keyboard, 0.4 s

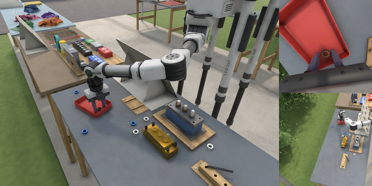R -205 620 739, 0 100 0, 82 0 58, 38. Base. Camera 639, 0 58 82, 100 0 0

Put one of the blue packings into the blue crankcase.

> d23 r44 s13
